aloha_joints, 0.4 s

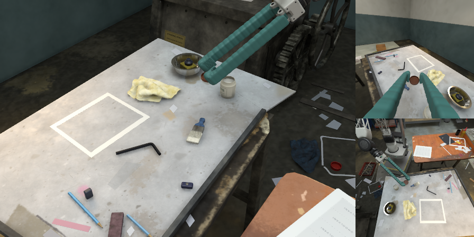R joints -21 16 122 88 36 59, 750 535 173, 27 74 -61, 94 -35 -1, 46. Torso joints 178. Camera -33 1124 793, 66 -39 -64, -54 -84 -3
[-0.373, 0.277, 2.124, 1.533, 0.635, 1.030, 0.24, 0.178]

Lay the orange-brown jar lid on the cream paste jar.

[-0.264, 0.266, 2.165, 1.559, 0.614, 0.996, 0.21, 0.178]
